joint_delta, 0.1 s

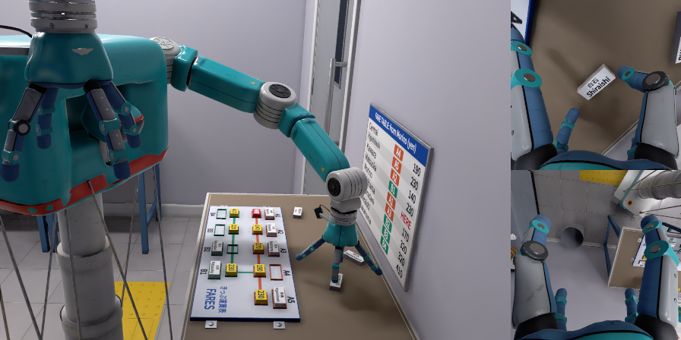R joints 93 86 -62 113 -64 104 156, 367 -329 1281, 0 -1 -100, 23 97 -1, 126, tips 0 -73 123, 72 0 123, 0 72 123, -72 0 123. L joints 69 30 -88 53 -91 64 133, 558 226 865, 1 0 -100, -12 99 0, 72, tips 0 42 123, 93 0 111, 0 -43 123, -94 0 111. Torso joints 568. Base. Camera 717 -666 1435, -37 86 -35, 92 40 3

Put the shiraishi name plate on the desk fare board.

Ri500500500 L495494499491498495496501t500501500i503500497m500500500r497500498 B500500500
